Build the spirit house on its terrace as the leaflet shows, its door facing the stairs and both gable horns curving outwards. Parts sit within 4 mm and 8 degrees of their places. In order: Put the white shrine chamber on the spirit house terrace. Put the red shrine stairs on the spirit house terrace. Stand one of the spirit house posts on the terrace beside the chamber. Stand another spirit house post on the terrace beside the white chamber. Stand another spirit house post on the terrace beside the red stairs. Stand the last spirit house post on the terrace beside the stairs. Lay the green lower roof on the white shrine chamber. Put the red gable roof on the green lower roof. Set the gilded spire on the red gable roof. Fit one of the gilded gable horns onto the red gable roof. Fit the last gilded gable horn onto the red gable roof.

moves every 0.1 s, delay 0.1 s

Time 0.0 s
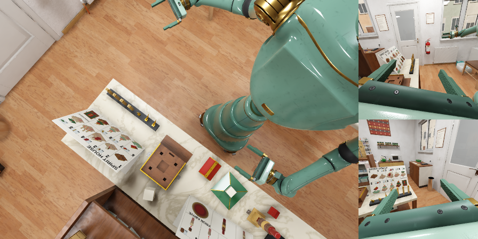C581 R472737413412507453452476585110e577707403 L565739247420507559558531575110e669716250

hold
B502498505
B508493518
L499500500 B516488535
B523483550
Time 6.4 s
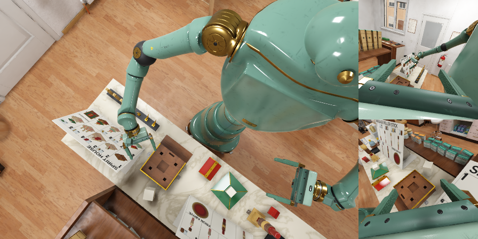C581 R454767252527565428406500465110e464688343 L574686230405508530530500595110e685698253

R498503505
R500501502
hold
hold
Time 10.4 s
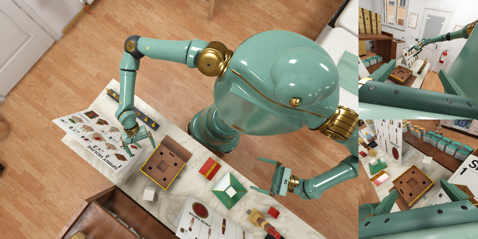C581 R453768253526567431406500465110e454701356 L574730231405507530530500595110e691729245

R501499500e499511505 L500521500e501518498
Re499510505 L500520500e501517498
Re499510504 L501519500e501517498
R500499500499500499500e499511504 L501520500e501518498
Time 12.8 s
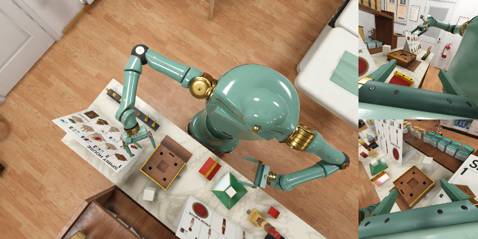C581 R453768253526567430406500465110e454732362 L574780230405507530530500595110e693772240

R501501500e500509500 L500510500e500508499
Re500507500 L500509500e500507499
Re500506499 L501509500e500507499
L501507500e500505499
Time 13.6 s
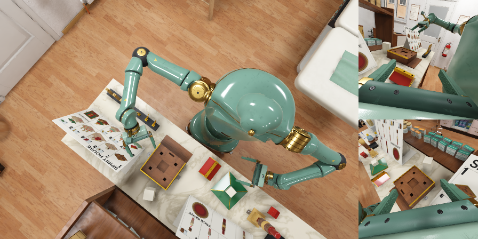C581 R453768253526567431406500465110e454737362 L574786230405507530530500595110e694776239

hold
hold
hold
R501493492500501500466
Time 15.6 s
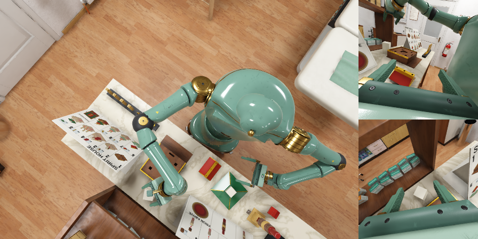C581 R459769199433570476467500594076e464726274 L574786230405507530530500595110e693776239

R498548491500533499500e543513456
R498546494500527499500e538518466
R497545497500520499500e532520474 L500499501
R496535499500511499500e520518484
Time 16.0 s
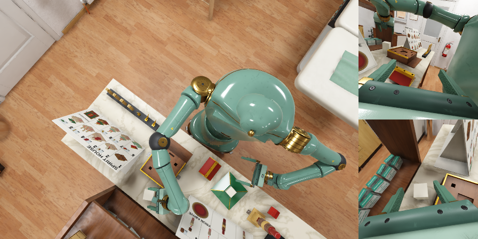C581 R458789195429570507511500599076e481733258 L574786230405507530530500595110e694776239

R496525500500504499500e508514493
R497513501500501500500
R499505501
hold
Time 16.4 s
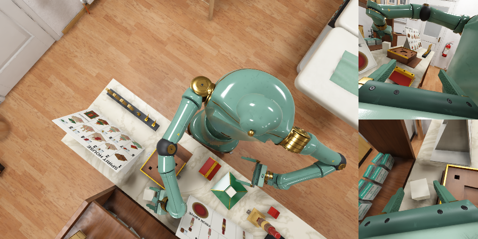C581 R457798195430571512518500598076e483736256 L574786230405507530530500595110e694776239

hold
hold
hold
R498509500
R495518501
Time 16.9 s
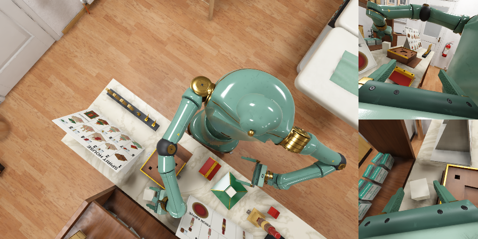C581 R457799195430571512518500598076e483738256 L574786230405507530530500595110e694776239

R493526501
R491530501500500499500
R491527501
R492520502
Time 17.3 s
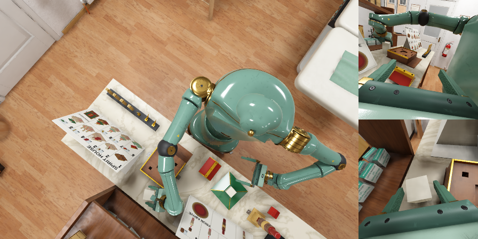C581 R453812195431571513518500598076e483746256 L574786230405507530530500595110e694776239

R494513502
R496508501
R498504501
R500501500
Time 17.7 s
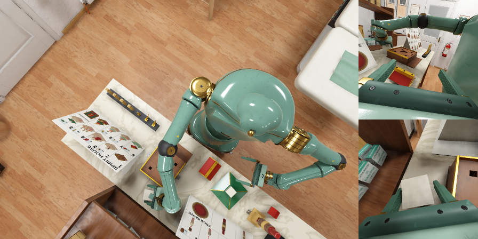C581 R451815196431571513518500598076e483749256 L574786230405507530530500595110e694776239

hold
hold
R500499501500500500460
R500499501500500500460
R500499500500500500460
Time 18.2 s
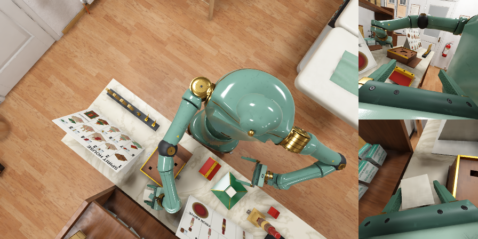C581 R451815196431571513518500598053e483749256 L574786230405507530530500595110e694776239

R500500500500500500490
R500500500500500500490
R500500500500500500490
hold
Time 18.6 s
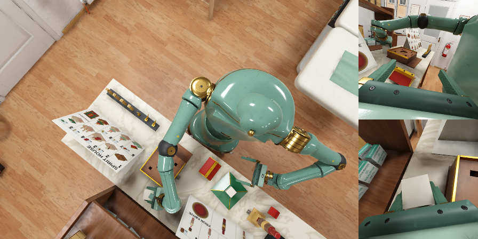C581 R451815196431571513518499598054e483749256 L574786230405507530530500595110e694776239

hold
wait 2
R499491501
R496482503500498500500
R490471506500490500500
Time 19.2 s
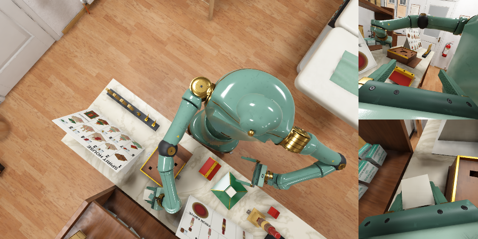C581 R451812196431571512516499599054e481746257 L574786230405507530530500595110e694776239

R485466510500482500500
R484466512500474500500
R487469512500468500500
R489471512500466501500
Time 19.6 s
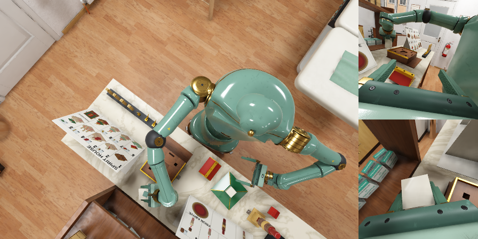C581 R444798200431571486480500598054e463732273 L574786230405507530530500595110e694776239

R491472513500466501500
R493473514501466500500
R495473516500466500500
R498474519500466500500
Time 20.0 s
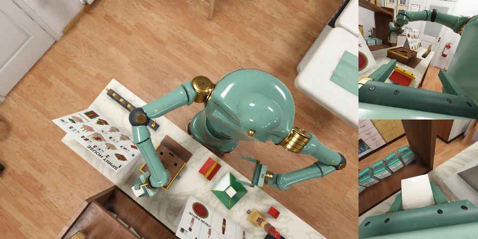C581 R442788205444571458439499580054e450727298 L574786230405507530530500595110e694776239

R501475521500465500500
R504478523500465500500
R509481526499465500500
R516486527499466501500
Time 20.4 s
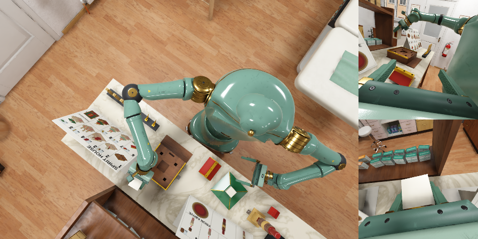C581 R443778214472571436408499540054e445730324 L574786230405507530530500595110e694776239

R522492527499466501500
R527501523500466500500
R530508519500465500500
R531515515500465500500
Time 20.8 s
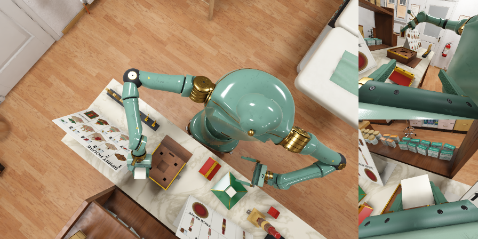C581 R455777226511571430401499483054e445735337 L574786230405507530530500595110e694776239

R532519512500465500500e498504496
R531522509500465500500
R530524507500466500500
R530529504501470500500
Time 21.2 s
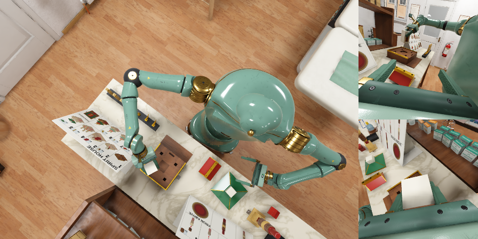C581 R468786230544571445422499437054e444737333 L574786230405507530530500595110e694776239

R528531502501477500500
R520528501500486501500
R510520500
R503510500500499500500
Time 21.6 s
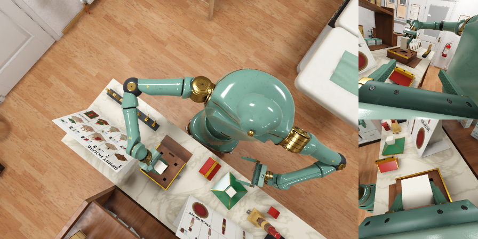C581 R477797231555571456439499421054e444740325 L574786230405507530530500595110e694776239

hold
hold
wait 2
R501500500
R501501500501500500500
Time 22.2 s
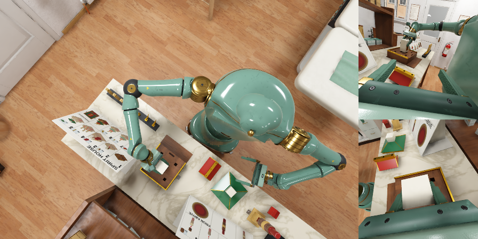C581 R477799230556571457439500421054e444741325 L574786230405507530530500595110e694776239

R501502500501499499500
R501502500501499499500
R501503500
R501504500
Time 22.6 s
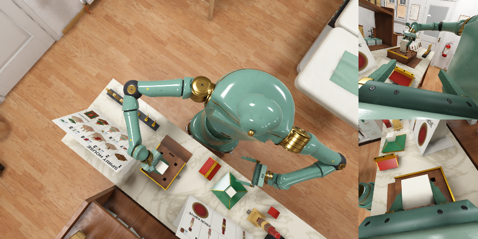C581 R477800230557571458440501420054e444741323 L574786230405507530530500595110e694776239

R500505500
R500505500
R500505501
R500505501
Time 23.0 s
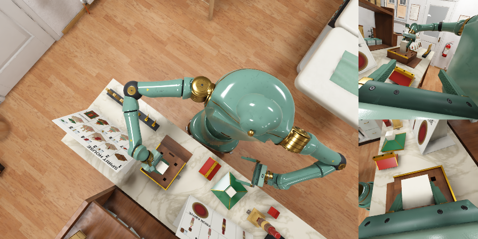C581 R478802230557571458440501420054e444742323 L574786230405507530530500595110e694776239

R500505500
R500504500
R500503501
R500502501
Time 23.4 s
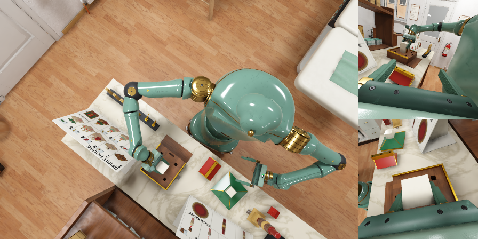C581 R477804230557571458440501420054e444743322 L574786230405507530530500595110e694776239

hold
hold
R500500500
hold
hold
hold
R500499500500500500500
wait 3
R500500501500500500514
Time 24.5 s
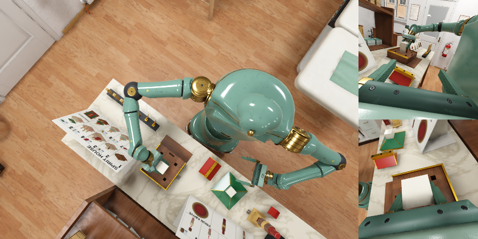C581 R477804230557571458440502420054e444743322 L574786230405507530530500595110e694776239

hold
hold
hold
R500497500
R499490501
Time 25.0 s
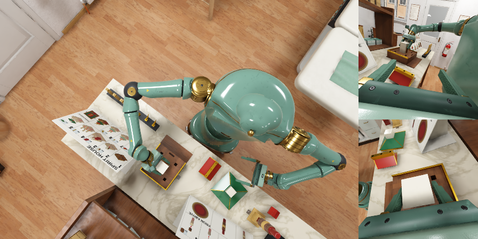C581 R477803230557571459440502420068e443743322 L574786230405507530530500595110e694776239

R498481503
R496473504
R494468506500501500500
R488467516499506500500
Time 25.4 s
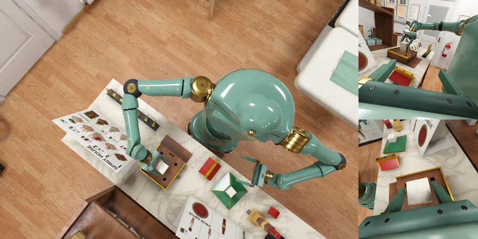C581 R475792232556571457438501421068e444740326 L574786230405507530530500595110e694776239

R480470527499513499500
R474482536499522499500
R470493541499528499500
R468501544499531498500
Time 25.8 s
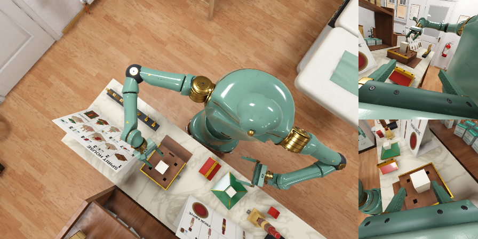C581 R465785246541570442418501443068e448742350 L574786230405507530530500595110e694776239

R468505545499532499500
R468508545499532500500e536523557
R468509546498532500500e540522552
R468509545498532499500e541517544
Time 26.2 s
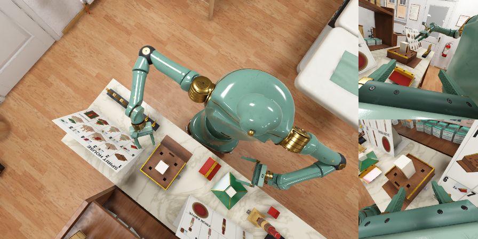C581 R451788265509568427401500487068e463752376 L574786230405507530530500595110e694776239

R468510546499531499500e541513537
R469509545500527500500e538510530
R474508540500522501500
R480505530500513501500
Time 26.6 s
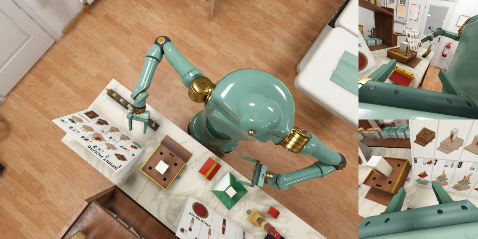C581 R437792286477567429405500530068e480756389 L574786231405507530530500595110e694776239

R487503520500506500500
R493501510
hold
R500500500
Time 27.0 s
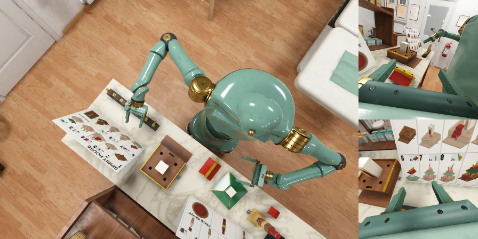C581 R435792290476567430406500533068e484756391 L574786230405507530530500595110e694776239

hold
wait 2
R500497501e499490500 L500497500
R500491501e496469502 L500492500e501490498
R501483501e493452502 L501484501e501482499
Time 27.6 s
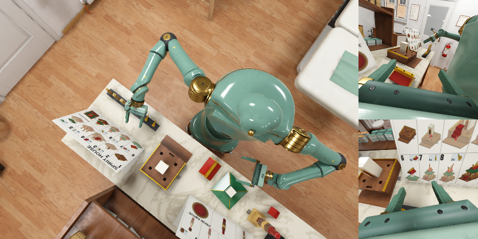C581 R435791290476567430406500533068e483750392 L574785230405507530530500595110e694774238

R501477501e493445501 L501478501e501477499
R500473501e493447500 L501473501e502474497
R500474500e495455499 L500474500e502475498
R500476500e496461499 L500476499e501478499
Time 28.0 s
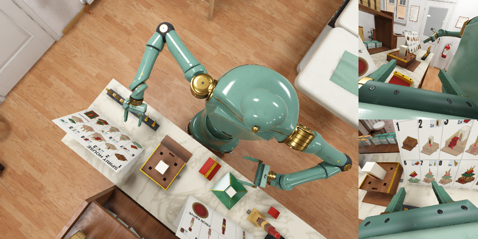C581 R435780290476567430406500533068e480728392 L574774231405507530530500595110e694764238

R500480500e496467499 L500481500e500481500
R500480500e496468498 L500481500e500480500
R500479500e496466498 L500479500e500480500
R500480500e496467497 L500480500e500480500
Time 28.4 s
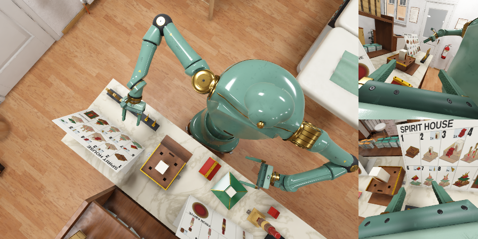C581 R435772290476567430406500533068e478714391 L574766231405507530530500595110e694755238

R500481500e496467497 L500481500e500480500
R500482500e495466496 L500482499e500480501
R499487500e494468494 L500486499e499484502
R499494500e495477493
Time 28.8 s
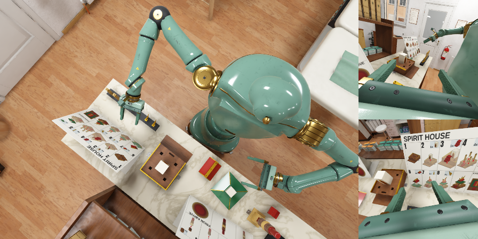C581 R435764290476567430406500533068e476699389 L574758230405507530530500595110e694747238

hold
R501499499
hold
hold
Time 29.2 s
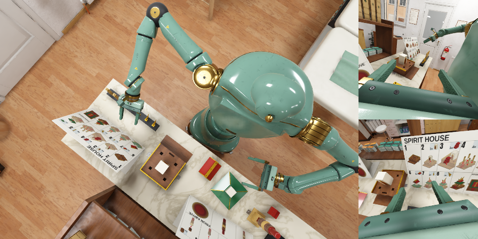C581 R435764289476567430406500533068e476697388 L574758230405507530530500595110e694747238

hold
B500502499
B500507498
B499512496
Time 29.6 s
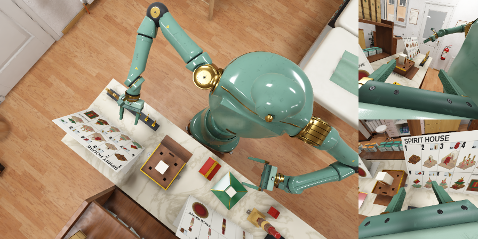C581 R435764290476567430406500533068e477697388 L574758230405507530531500595110e695747237

B499517495
B499522493
B499526491
B499531490
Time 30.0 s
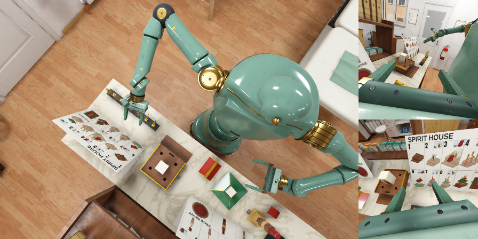C581 R443764288474567430406500535068e487697386 L581758226406507532533500595110e701747231

B499536489
B499540487
B499543486
B499546485
